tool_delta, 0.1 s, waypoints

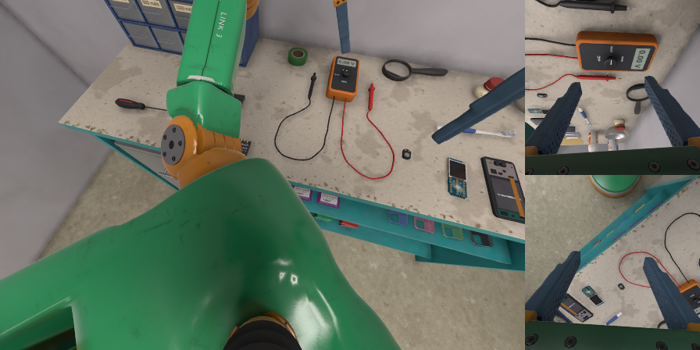R 194 131 58, 0 100 0, -50 0 87, 80. L 189 251 456, 47 88 -4, 11 -1 99, 80. Camera 385, 0 92 38, 100 0 0

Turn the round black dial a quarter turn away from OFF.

done
